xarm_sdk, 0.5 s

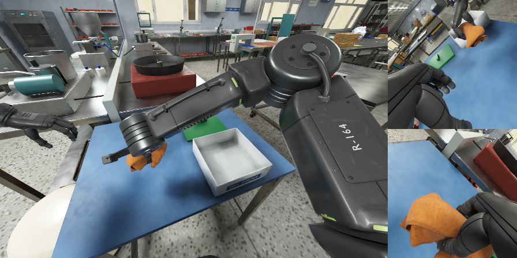R 432 93 913, 2 0 -100, 97 25 2, 17, tips 13 20 105, 18 50 106, 4 50 106, -11 44 103, -24 44 91. L 493 361 962, 3 -14 -99, -23 96 -14, 55, tips 13 -5 105, 18 -73 105, 3 -73 105, -11 -73 102, -23 -75 92. Base. Camera 137 -12 1259, 76 -12 -64, -16 -99 0
right.set_servo_cartesian([431.9, 92.9, 913.2, 179.0, 0.2, 104.4])
right.set_gripper_position(183)
right.move_thumb(13.3, 19.7, 105.3)
right.move_index(18.1, 49.6, 106.1)
right.move_middle(3.8, 49.7, 105.6)
right.move_ring(-10.7, 43.9, 103.1)
right.move_little(-23.6, 44.4, 91.4)
left.set_servo_cartesian([493.0, 360.8, 962.1, -172.0, 0.1, -166.5])
left.set_gripper_position(584)
left.move_thumb(12.8, -5.2, 104.5)
left.move_index(17.7, -73.1, 105.3)
left.move_middle(3.1, -73.3, 105.3)
left.move_ring(-10.8, -73.4, 101.9)
left.move_little(-23.3, -75.2, 91.6)
base.move(0.0, 0.0, 0.0)

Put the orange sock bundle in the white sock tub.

right.set_servo_cartesian([434.5, 28.7, 918.0, 179.6, 0.1, 102.5])
right.set_gripper_position(28)
right.move_thumb(12.2, 25.7, 104.3)
right.move_index(17.8, 46.8, 105.7)
right.move_middle(3.8, 48.5, 105.3)
right.move_ring(-10.8, 42.9, 102.3)
right.move_little(-23.5, 44.2, 91.3)
left.set_servo_cartesian([493.1, 360.8, 961.9, -172.0, 0.0, -166.5])
left.set_gripper_position(587)
left.move_thumb(12.9, -5.3, 104.5)
left.move_index(17.6, -73.9, 105.7)
left.move_middle(2.9, -73.5, 105.4)
left.move_little(-23.0, -75.6, 91.4)
